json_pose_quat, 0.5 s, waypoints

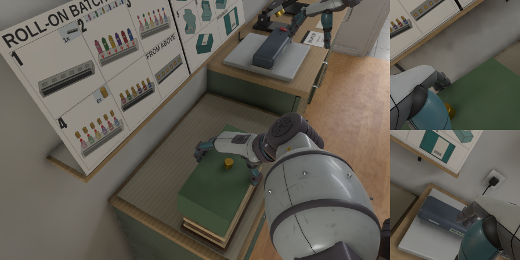R 631 -346 284, 4 0 -100, 100 -2 4, 119, tips 21 -14 152, 30 130 154, 6 130 155. L 581 286 179, 12 2 -99, -98 -13 -13, 119, tips 22 22 147, 30 -138 149, 6 -136 152. Camera 357 695 783, 45 -55 -70, -79 -62 -2
{"right": {"position": [0.631, -0.346, 0.284], "rotation": [0.012, 0.712, 0.701, 0.014], "gripper": 0.119, "thumb": [0.021, -0.014, 0.152], "index": [0.030, 0.130, 0.154], "middle": [0.006, 0.130, 0.155]}, "left": {"position": [0.581, 0.286, 0.179], "rotation": [0.048, -0.751, 0.657, -0.040], "gripper": 0.119, "thumb": [0.022, 0.022, 0.147], "index": [0.030, -0.138, 0.149], "middle": [0.006, -0.136, 0.152]}}

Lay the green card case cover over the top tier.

{"right": {"position": [0.631, -0.346, 0.283]}, "left": {"position": [0.580, 0.287, 0.173], "rotation": [0.014, -0.752, 0.658, -0.012], "thumb": [0.021, 0.009, 0.151], "index": [0.030, -0.127, 0.152], "middle": [0.006, -0.129, 0.153]}}
